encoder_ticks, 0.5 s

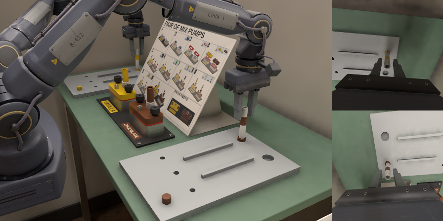R joints -7 49 -29 57 2 73 -102, 608 -311 81, 0 0 -100, -100 0 0, 32. L joints 29 52 36 47 -48 86 -93, 610 406 80, 0 0 -100, 100 0 0, 32. Torso joints 492. Base. Camera 83 -877 439, 42 80 -42, 88 -47 -1
1965,2606,1718,2699,2069,2880,883,32,2375,2644,2455,2579,1505,3026,995,32,492,0,0,2048

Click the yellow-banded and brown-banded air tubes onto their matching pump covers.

1967,2609,1718,2706,2070,2870,883,0,2385,2651,2476,2583,1487,3025,1002,0,492,0,0,2048
